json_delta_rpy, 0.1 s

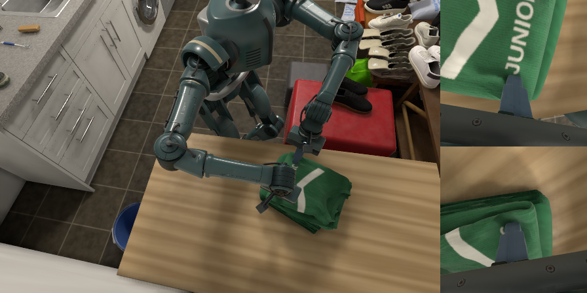R 453 -348 904, -2 16 -99, -99 -15 -1, 0. L 430 -207 907, 4 -33 -94, -99 -15 1, 0. Base. Camera 528 -641 1738, -36 33 -87, 76 64 -8

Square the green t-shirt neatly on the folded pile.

{"right": {"position": {"x": -0.2, "y": 0.2, "z": -0.8}}, "left": {"position": {"x": -0.1, "y": 0.1, "z": -0.5}, "rotation": {"roll": -0.2, "pitch": -0.2, "yaw": 0.0}}}
